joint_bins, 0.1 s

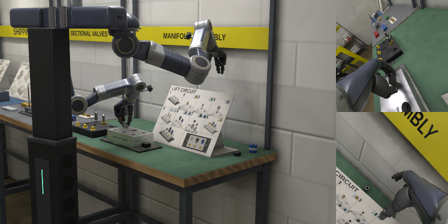R joints 49 73 -53 82 49 -87 21, 604 -331 351, 0 0 -100, 100 -9 0, 96, tips 15 -12 123, 24 105 124, 6 106 125, -10 40 66, -21 39 60. L joints -40 26 2 78 -38 -115 102, 437 67 95, 0 0 -100, -23 -97 0, 26, tips 16 -26 124, 24 -68 125, 6 -67 125, -10 -41 64, -21 -39 57. Torso joints 775. Base. Camera -1381 -1355 571, 83 53 -18, 54 -84 0

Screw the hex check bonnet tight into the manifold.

128 128 128 128 128 128 128 255 128 128 128 128 128 128 128 128 128 128 128 128 128 128 128 132 117 122 142 128 142 103 29 128 127 128 128 128 128 128 128 128 128 128 127 128 127 128 128 128 128 128
